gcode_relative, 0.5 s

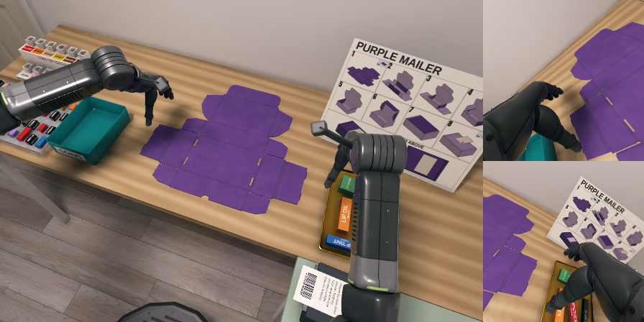R 583 -339 165, 0 16 -99, 99 -14 -2, 96, tips 15 -12 123, 21 106 124, 4 106 125, -13 107 122, -28 104 102. L 629 160 129, -6 0 -100, -100 1 6, 96, tips 15 12 123, 21 -106 124, 4 -106 125, -13 -107 122, -28 -104 102. Base. Camera 132 -253 754, 54 18 -83, 34 -94 2

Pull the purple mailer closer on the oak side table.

T1 G91 G1 X35.8 Y82.3 Z-31.1 A-6.9 B3.1 C6.5 S96.0
T2 G91 G1 X0.0 Y0.8 Z-0.1
